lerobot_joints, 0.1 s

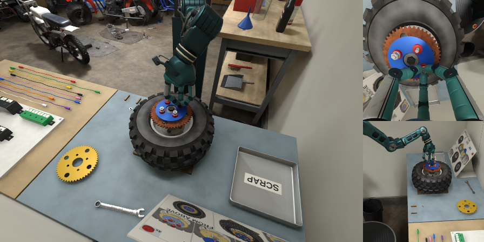R joints -17 35 72 -37 -90 -117, 588 84 221, -1 0 -100, -61 79 1, 7, tips 0 -12 152, 10 6 151, -10 6 152. Torso joints 835. Base. Camera 995 174 615, -63 -13 -77, -22 98 1
{"j1.pos": -16.7, "j2.pos": 35.2, "j3.pos": 71.6, "j4.pos": -36.6, "j5.pos": -90.4, "j6.pos": -116.9, "grip.pos": 5, "thumb_x.pos": 0.0, "thumb_y.pos": -12.3, "thumb_z.pos": 151.9, "index_x.pos": 10.1, "index_y.pos": 5.9, "index_z.pos": 151.3, "middle_x.pos": -10.0, "middle_y.pos": 5.8, "middle_z.pos": 151.7, "t1.pos": 834.8, "forward.pos": 0.0, "left.pos": 0.0, "turn_left.pos": 0.0}

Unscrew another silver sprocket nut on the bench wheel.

{"j1.pos": -14.1, "j2.pos": 30.0, "j3.pos": 81.0, "j4.pos": -24.1, "j5.pos": -79.4, "j6.pos": -142.9, "grip.pos": 3, "thumb_x.pos": 0.0, "thumb_y.pos": 6.4, "thumb_z.pos": 141.2, "index_x.pos": -10.2, "index_y.pos": -5.8, "index_z.pos": 136.0, "middle_x.pos": 12.1, "middle_y.pos": -7.7, "middle_z.pos": 136.1, "t1.pos": 834.9, "forward.pos": -0.1, "left.pos": 0.0, "turn_left.pos": 0.0}
